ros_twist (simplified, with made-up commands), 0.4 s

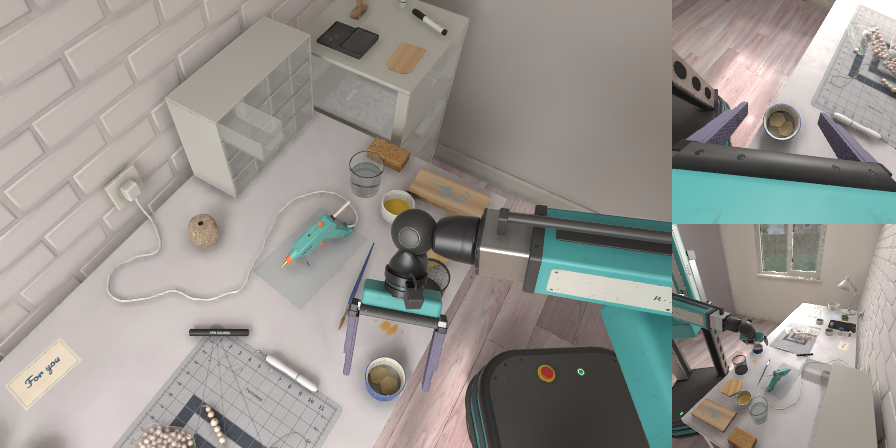R 85 557 66, -60 15 -78, 24 97 0, 128. Camera -147 662 906, 55 -3 -84, -4 -100 1

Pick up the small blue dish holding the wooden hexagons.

twist: {linear: {x: -0.002, y: 0.000, z: -0.093}, angular: {x: 0.02, y: 0.04, z: -0.02}}
gripper: {position: 0.128}
